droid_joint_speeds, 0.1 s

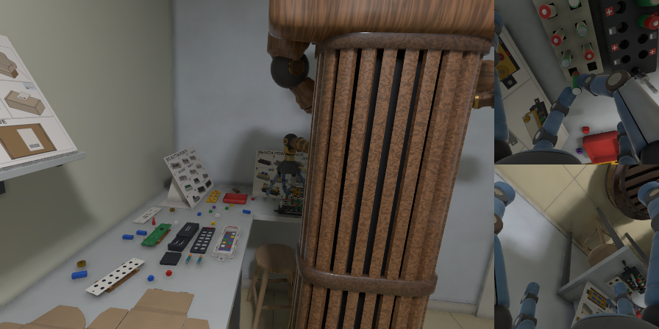R joints 82 88 -106 140 76 -81 -30, 428 -350 286, 0 0 -100, 0 100 0, 195, tips 0 -110 179, 109 0 179, 0 109 179, -109 0 179. L joints -72 47 99 107 -46 -95 -12, 571 173 82, 0 0 -100, -91 -42 0, 9, tips 0 14 178, 121 0 175, 0 -14 179, -118 0 176. Torso joints 492. Base. Camera -856 294 553, 97 7 -23, 9 -100 4

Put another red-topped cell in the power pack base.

[0.00, 0.00, 0.00, 0.00, 0.00, 0.00, 0.00, 0.00, 0.000, 0.000, 0.000, 0.000, 0.000, 0.000, 0.000, 0.000, 0.000, 0.000, 0.000, 0.000, -0.55, -0.04, 0.37, 0.47, 0.12, -0.08, -0.08, 1.00, 0.000, 0.000, 0.000, 0.000, 0.000, 0.000, 0.000, 0.000, 0.000, 0.000, 0.000, 0.000, 0.000, 0.000, 0.000, 0.00]
